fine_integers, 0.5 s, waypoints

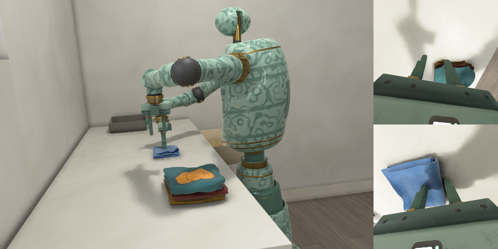R 451 9 827, -9 21 -97, 34 -91 -23, 41. L 369 317 980, 0 0 -100, -97 -23 0, 41. Base. Camera -66 1510 1282, 25 -94 -22, -97 -24 -6
45099,880,82748,-28694,-5222,739,4068,36858,31650,98032,-24633,19494,16,4108,0,0,0

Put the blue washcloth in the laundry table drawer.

45051,1075,82348,-28650,-5329,678,3666,36809,31660,97985,-24633,19493,19,4108,3,11,-1
